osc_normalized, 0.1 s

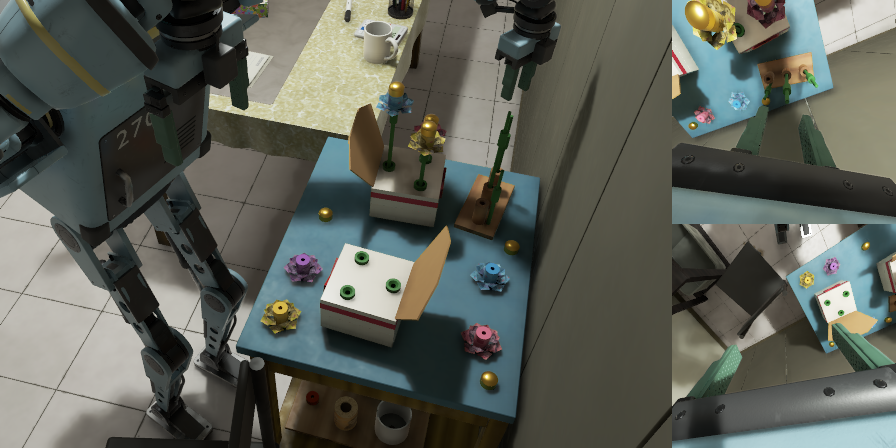R 395 -174 559, 0 0 -100, 0 100 0, 110. L 590 423 327, 0 -1 -100, 30 95 -1, 38. Base. Camera 842 -602 1055, -35 57 -74, 84 54 1

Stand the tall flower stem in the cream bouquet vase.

[0.000, 0.000, 0.000, 0.000, 0.000, 0.000, -1.00, 0.000, 0.008, -0.054, 0.000, 0.000, 0.000, 0.30, 0.000, 0.000, 0.000]
